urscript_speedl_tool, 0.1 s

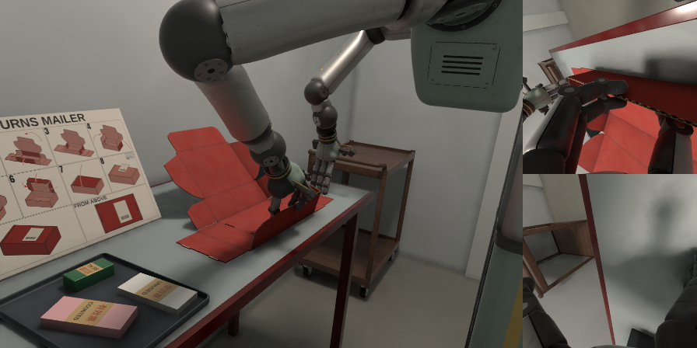R 268 360 1310, 27 89 38, -51 46 -73, 126, tips 0 -102 125, 23 102 129, 0 102 129, -23 103 128. L 106 338 943, 35 70 61, -65 66 -38, 44, tips 0 76 144, 23 11 130, 0 14 133, -23 -74 147. Base. Camera 407, 2 28 96, 100 -6 0

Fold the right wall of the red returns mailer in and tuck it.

speedl(in_tool([0.000, 0.000, 0.000, 0.00, 0.00, 0.00]), a=5) # right
rq_move(0) # right
set_thumb([0.000, 0.000, 0.000]) # right
set_index([0.000, 0.000, 0.000]) # right
set_middle([0.000, 0.000, 0.000]) # right
set_ring([0.000, 0.000, 0.000]) # right
speedl(in_tool([-0.037, -0.005, -0.013, 0.09, 0.17, -0.56]), a=5) # left
rq_move(156) # left
set_thumb([0.000, 0.000, 0.000]) # left
set_index([0.000, 0.000, 0.000]) # left
set_middle([0.000, 0.000, 0.000]) # left
set_ring([0.000, 0.000, 0.000]) # left
set_base([0.000, 0.000, 0.00])
